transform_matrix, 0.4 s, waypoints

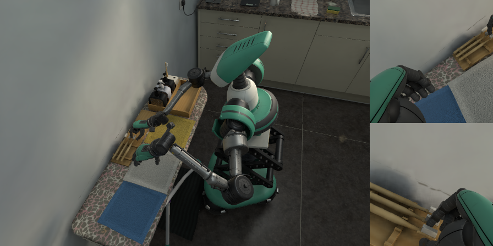R 635 223 789, 32 34 -88, 94 1 34, 8, tips 15 30 125, 16 63 125, 6 44 75, -10 40 66, -21 39 60. L 401 464 1016, 1 0 -100, -100 0 -1, 59, tips 15 -10 124, 21 -84 125, 4 -84 125, -12 -84 122, -28 -86 109. Base. Camera 48 923 1903, 23 -61 -76, -95 -30 -5
right matrix: -0.125 0.939 0.319 0.635 0.939 0.008 0.344 0.223 0.321 0.343 -0.883 0.789; gripper: 0.008; thumb: 0.015 0.030 0.125; index: 0.016 0.063 0.125; middle: 0.006 0.044 0.075; ring: -0.010 0.040 0.066; little: -0.021 0.039 0.060
left matrix: -0.003 -1.000 0.009 0.401 -1.000 0.003 -0.002 0.464 0.002 -0.009 -1.000 1.016; gripper: 0.059; thumb: 0.015 -0.010 0.124; index: 0.021 -0.084 0.125; middle: 0.004 -0.084 0.125; ring: -0.012 -0.084 0.122; little: -0.028 -0.086 0.109
base: 0.000 0.000 0.000

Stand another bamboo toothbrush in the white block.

right matrix: -0.125 0.939 0.319 0.636 0.939 0.008 0.344 0.223 0.321 0.343 -0.883 0.789; gripper: 0.000; thumb: 0.015 0.038 0.125; index: 0.016 0.057 0.125; ring: -0.010 0.040 0.067; little: -0.021 0.039 0.059
left gripper: 0.060; index: 0.021 -0.083 0.125
